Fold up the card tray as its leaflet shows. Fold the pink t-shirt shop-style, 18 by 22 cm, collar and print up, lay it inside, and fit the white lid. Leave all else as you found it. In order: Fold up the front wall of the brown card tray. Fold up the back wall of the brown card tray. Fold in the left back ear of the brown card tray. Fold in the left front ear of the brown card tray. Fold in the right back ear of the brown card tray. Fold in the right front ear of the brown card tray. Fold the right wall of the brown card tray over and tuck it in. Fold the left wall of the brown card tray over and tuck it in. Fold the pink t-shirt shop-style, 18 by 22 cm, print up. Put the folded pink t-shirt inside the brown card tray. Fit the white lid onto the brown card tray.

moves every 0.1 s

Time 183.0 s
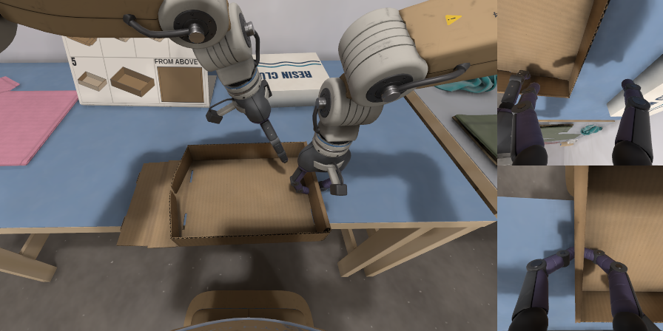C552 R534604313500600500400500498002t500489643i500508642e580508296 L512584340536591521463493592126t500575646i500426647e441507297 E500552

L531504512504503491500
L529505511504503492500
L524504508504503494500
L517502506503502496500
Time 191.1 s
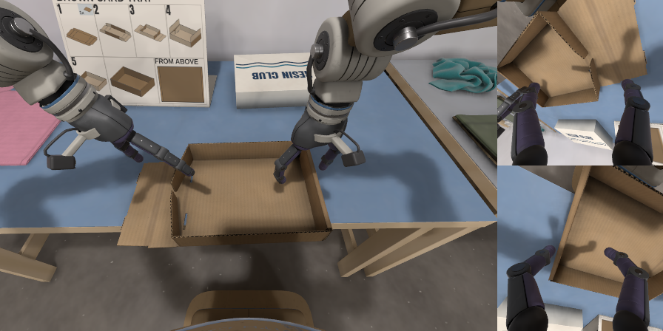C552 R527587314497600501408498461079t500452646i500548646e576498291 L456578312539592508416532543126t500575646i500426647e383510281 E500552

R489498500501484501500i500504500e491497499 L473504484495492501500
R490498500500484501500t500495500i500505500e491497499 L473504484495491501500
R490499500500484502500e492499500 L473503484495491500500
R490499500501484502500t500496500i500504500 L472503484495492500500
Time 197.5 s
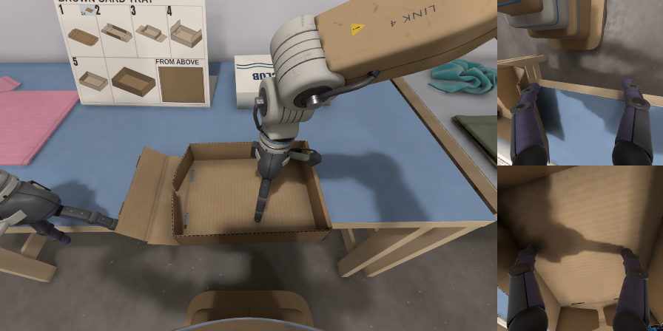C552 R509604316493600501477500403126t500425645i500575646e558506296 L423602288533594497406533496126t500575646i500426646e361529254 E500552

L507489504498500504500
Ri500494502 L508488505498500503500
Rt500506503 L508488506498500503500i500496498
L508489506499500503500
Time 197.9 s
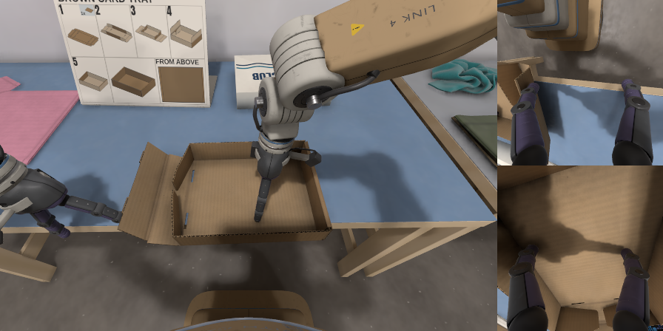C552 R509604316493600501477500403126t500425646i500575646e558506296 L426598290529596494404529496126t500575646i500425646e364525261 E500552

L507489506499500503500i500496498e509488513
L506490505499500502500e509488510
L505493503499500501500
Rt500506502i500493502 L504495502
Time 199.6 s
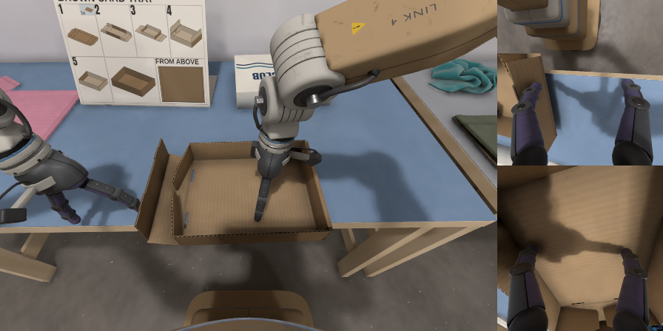C552 R509604316493600501477500403126t500425646i500575647e558505296 L432594295524597492403523495126t500575646i500429647e372518271 E500552

L509496507501500501500i500487495
Ri500491503 L509495507501500501500i500487494
L509494506
L509494505500499501500i500489495
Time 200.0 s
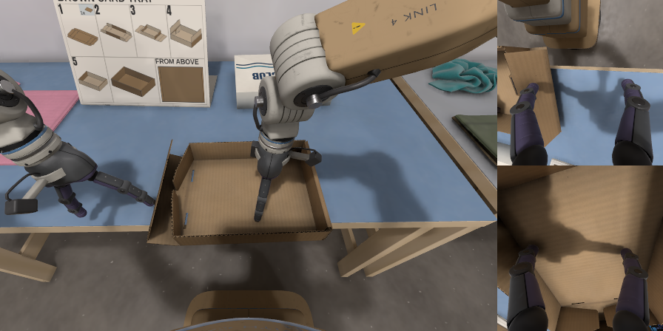C552 R509604316493600501477500403126t500425646i500574647e558505295 L435593298523597492403522495126t500575646i500423645e375516274 E500552

L508494505i500491496
L508494506500500501500i500493497
Rt500509503 L506495504i500496498
L505496503i500498499
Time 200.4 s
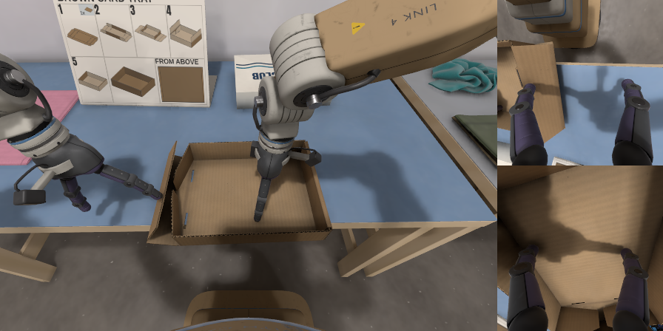C552 R509604316493600501477500403126t500425646i500575647e558505295 L437591300522597492402521495126t500575646i500420644e378514277 E500552

Li500499499
Li500500499
Ri500490503 Li500501500
hold
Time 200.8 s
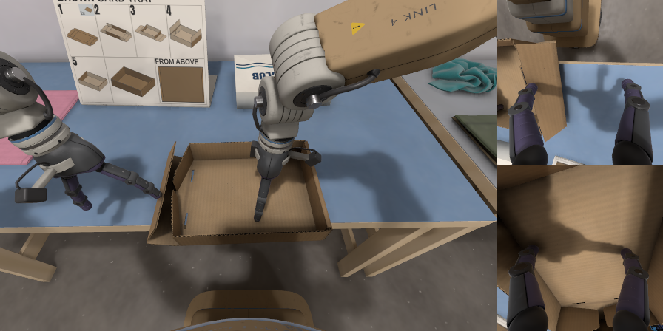C552 R509604316493600501477500403126t500425646i500575646e558505295 L437591300522597492402522495126t500575646i500423645e378514277 E500552

Li500500501
Ri500490503
Li500500501
hold
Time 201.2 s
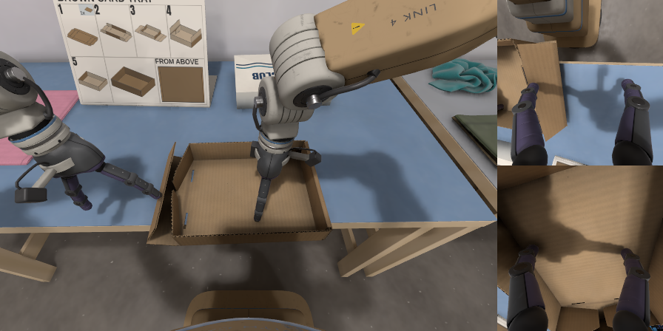C552 R509604316493600501477500403126t500425646i500575646e558505295 L437591300522597492402522495126t500575646i500425647e378514277 E500552

Li500501500
Rt500510504
Ri500489504
hold
Li500498499
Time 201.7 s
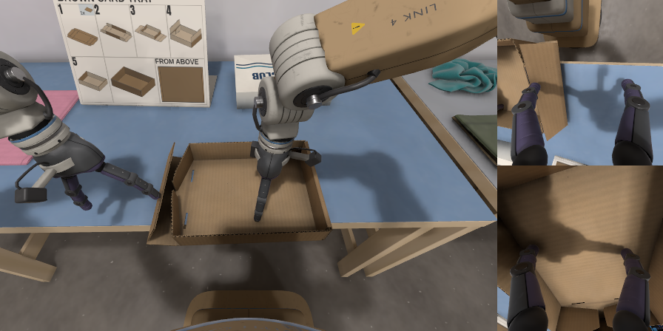C552 R509604316493600502477500403126t500425646i500575646e558505295 L437591300522597492403522495126t500575646i500427647e378514277 E500552

L499498500500500501500
L494496500501500502500e501494497
L489493500502500504500e502487494
Rt500509503 L485489501502500506500e503482493
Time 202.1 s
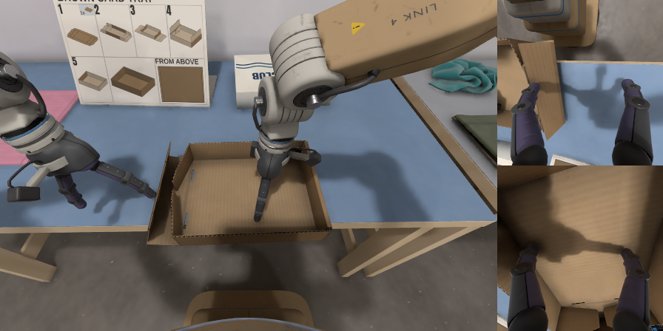C552 R509604316493600502477500403126t500425646i500575646e558505295 L435590301519598493402519495126t500575646i500427647e377511275 E500552

Ri500488504 L488488503503503507500i500498499e507480496
L495489504503508507500e512481501
L502492504503512506500
L508495504503514504500i500501500
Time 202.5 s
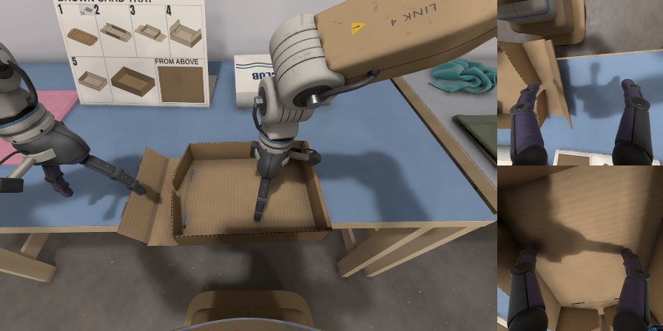C552 R509604316493600502477500403126t500425646i500574646e558505295 L431586303510599496401510506126t500575646i500425646e381504275 E500552

L512497504503516503500
L512498504503517503500i500501501
L512498504503517502500
L512497504503517502500
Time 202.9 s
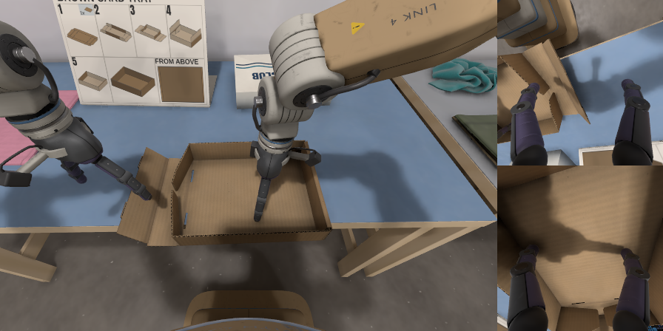C552 R509604316493600502477500403126t500425646i500574646e558505295 L436585305506600498405506531126t500575646i500426647e387501279 E500552

Rt500508503 L512497504503517502500
L512498504502516502500
Ri500487505 L512499503501516501500
L512500502501517501500
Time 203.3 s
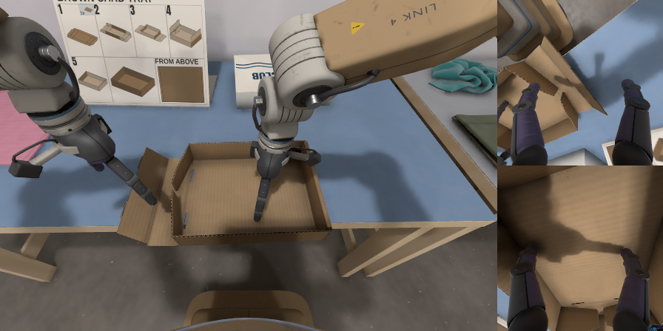C552 R509604316493600501477500403126t500425646i500574646e558505295 L441585307503600500416502554126t500575646i500426647e393500282 E500552

L511500502501517501500e512495505
L511499502500517501500
Ri500488504 L511499502500517501500
L511499502500517500500
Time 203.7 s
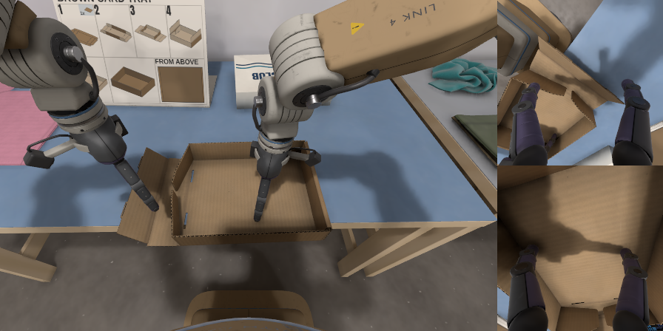C552 R509604316493600501477499403126t500425646i500574647e558505295 L445585308501600500433501574126t500575646i500426647e398498285 E500552

L510500502501517500500
L510500502501517501500
L511499502500517501500
Ri500488503 L512499502500517501500
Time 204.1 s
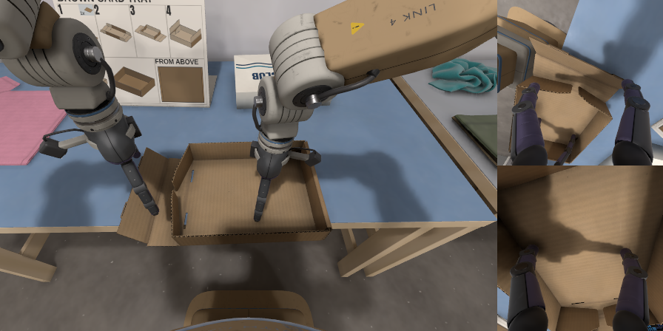C552 R509604316493600501477500403126t500425646i500574647e558505295 L449585309501600500453500589126t500575646i500426647e403498287 E500552

L511500502501517501500
L511501502501517500500
L512503502500517500500
L513508501500517500500e514501506
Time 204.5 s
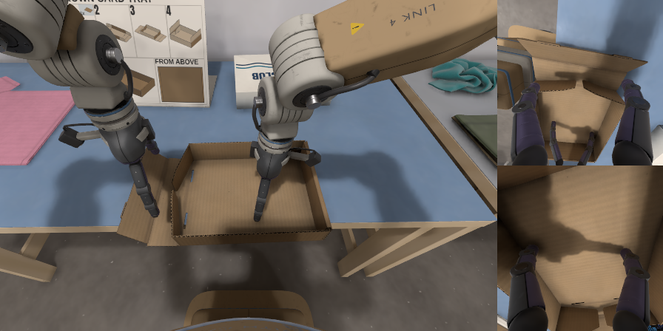C552 R509604316493600501477500403126t500425646i500574646e558505295 L454586310500600500478500598126t500575646i500426647e408497289 E500552

L512510500500515500500e513503506
Rt500508502 L510509500500512500500e509507507
L506506499501507500500e504508506
L503502499501503500500
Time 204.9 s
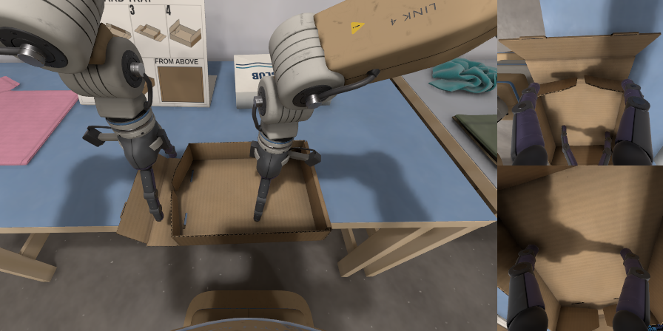C552 R508604316493600501477500403126t500425645i500574646e558505295 L458590311500600500496500600126t500575646i500426647e412499291 E500552

Rt500508503
hold
Ri500489504
Rt500509503
Rt500509504
hold
Rt500509504
Ri500489504
Rt500509503
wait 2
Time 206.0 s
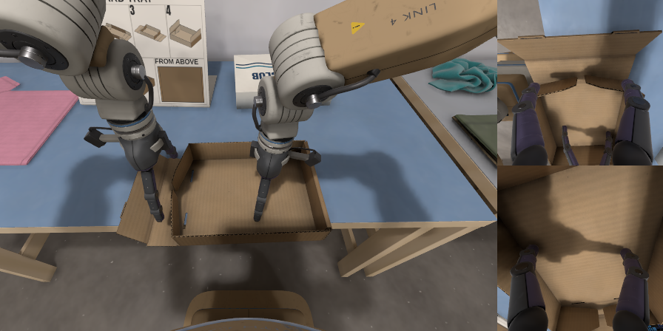C552 R508604316493600501477500403126t500425646i500574647e558505295 L458591310500600501496499600126t500575646i500426647e412499291 E500552

L501502499
L501505500
L501508500
L502509500
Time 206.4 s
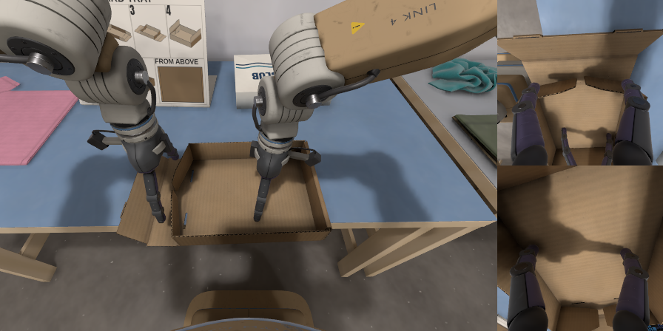C552 R508604316493600501477500403126t500425646i500574647e558505295 L458593311500600501496499600126t500575646i500426647e412501292 E500552

Rt500508503 L503510499499500500500
L505509500
L508505500
L511502499
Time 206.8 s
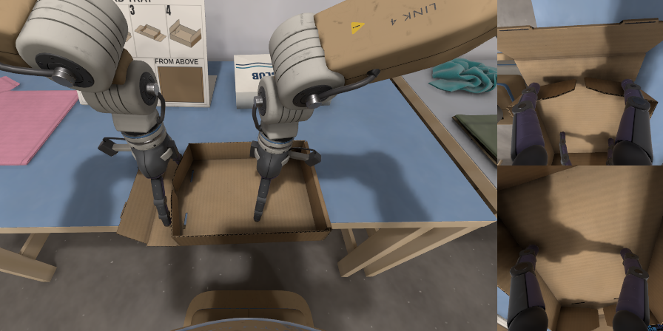C552 R509604316493600501477500403126t500425646i500574647e558505295 L460597311500600500496500600126t500575646i500426647e414504294 E500552

L512500499
L513499500
L513499500
L513499499
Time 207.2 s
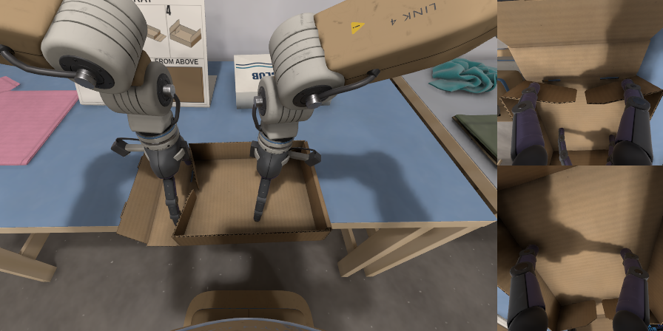C552 R508604316493600501477500403126t500425646i500574647e558505295 L465597311500600500496500600126t500575646i500426647e419504296 E500552

L513499500
L513499500t500499500
L513499500
L513499500
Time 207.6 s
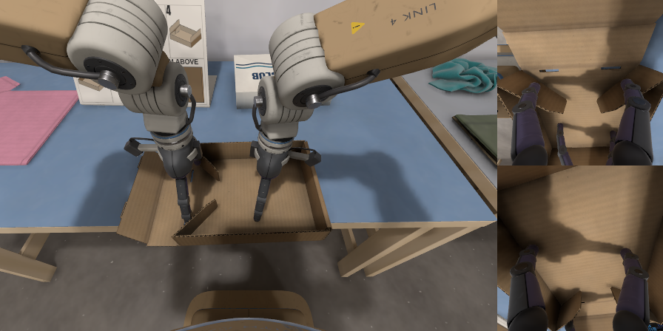C552 R508604316493600501477500403126t500425646i500574647e558505295 L471597311500600500496500600126t500574646i500426647e424505296 E500552

L511499499i500500499
L508499499t500501499
Rt500508503 Li500499499
Li500498499
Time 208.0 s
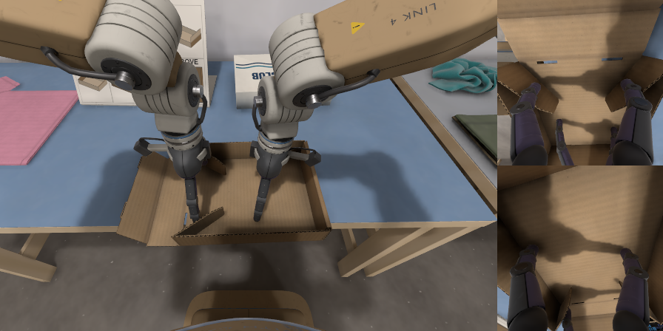C552 R508604316493600501477500403126t500425646i500574647e558505295 L474597311500600500496500600126t500574646i500427646e427505297 E500552

Lt500502500
hold
Ri500490504 Li500498500
Rt500507502
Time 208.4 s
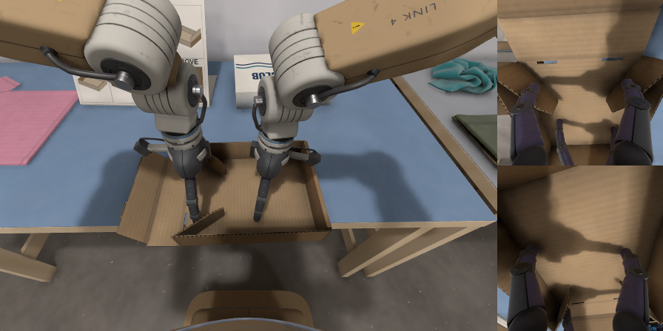C552 R508604316493600501477500403126t500425646i500574647e558505295 L474597311500600500496500600126t500575646i500426646e427505297 E500552

Li500498500
Ri500490503
Rt500507503
L497498499
Rt500508503 L493498499
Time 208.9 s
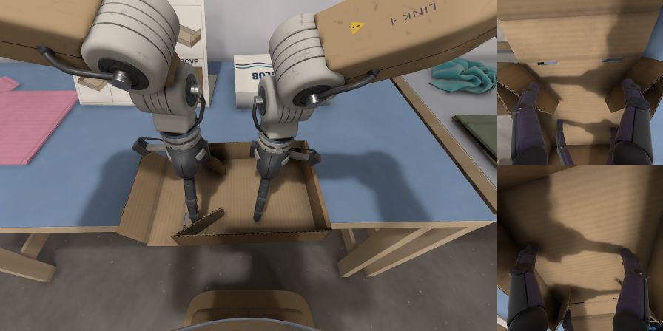C552 R508604316493600501477499403126t500425646i500573647e558505295 L473597311500600500496500600126t500575646i500425647e426505297 E500552

L487498499
L483498499
L482498499
Ri500490503 L483497499i500500499e487494495
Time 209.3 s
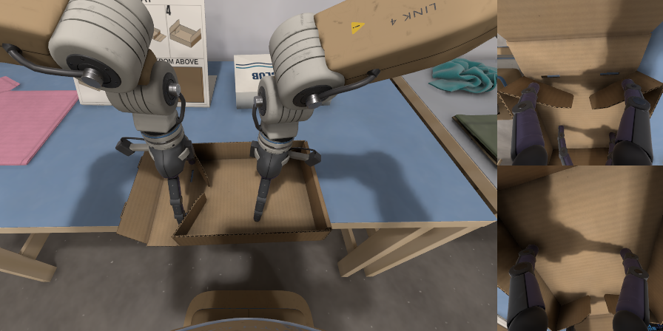C552 R508604316493600501477499403126t500425646i500574647e558505295 L466597311500600500496500600126t500575646i500425647e420504296 E500552

L484494498t500499500i500501500e488495495
L486491498e488496495
Rt500508503 L488488499
L489486499
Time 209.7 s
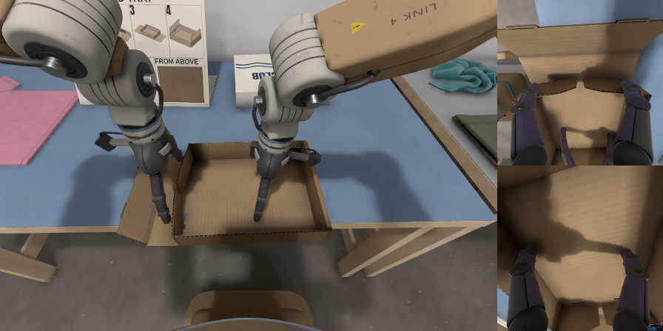C552 R508604316493600501477500403126t500425646i500574647e558505295 L460593311500600500496500600126t500574646i500426647e414501293 E500552

L491484499500496501500
L492484499500492501500
Ri500491503 L494487499500491500500
L496490499500494500500
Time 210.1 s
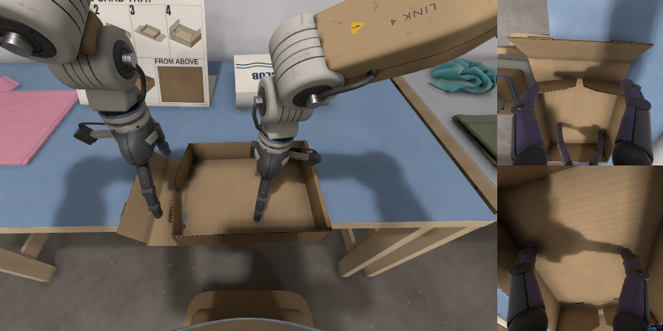C552 R508604316493600501477500403126t500425646i500574647e558505295 L456587311500600500486500599126t500574646i500426647e410498290 E500552

L499494499500497500500
hold
hold
L499498499500497500500t500499500i500501500
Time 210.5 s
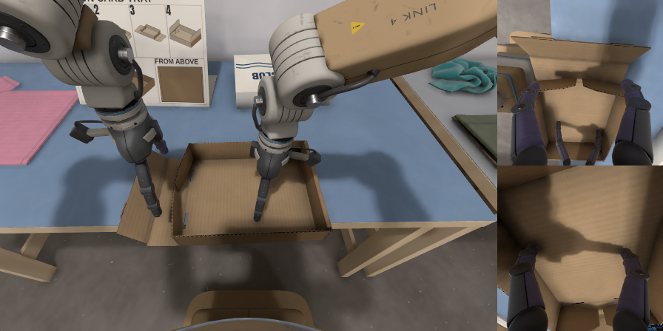C552 R508604316493600501477500403126t500425646i500574646e558505295 L456586311500600500484500599126t500574646i500426647e409498290 E500552

L496498499499494498500t500497500i500503500
L493497499499490497500t500493502i500510503
L491497499498487496500t500496500i500504500
L491496499498486495500t500494502i500509503
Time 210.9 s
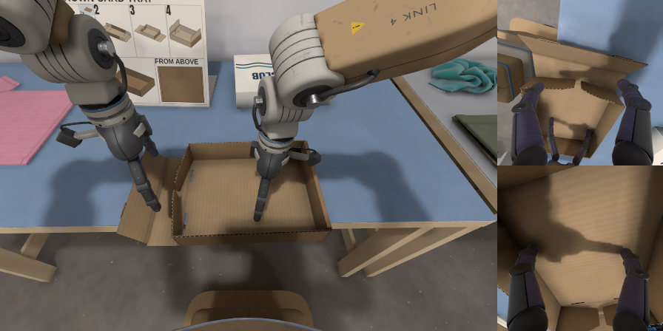C552 R509604316493600501477500403126t500425646i500574646e558505295 L453586311506600498468503595118t500568647i500433648e404499288 E500552

L491497498499487495500t500485503i500523504
L491497498499486496500t500498499i500501498
Rt500509503 L491496499498486496500
L491496499498487495500t500504497i500492496
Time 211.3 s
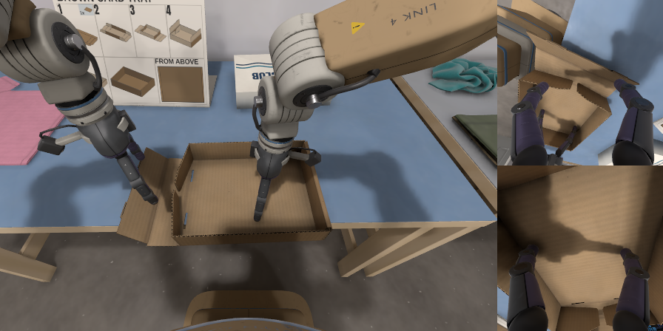C552 R509604316493600501477500403126t500425646i500574646e558505295 L449584310513599498450508586109t500564647i500438647e395502285 E500552

Rt500509504 L490496499498486495500t500495501i500506501
L490496498498486496500t500481502i500528502
L491497498498486496500t500495499i500503499e485503490
L492497499498486495500t500501499i500498499
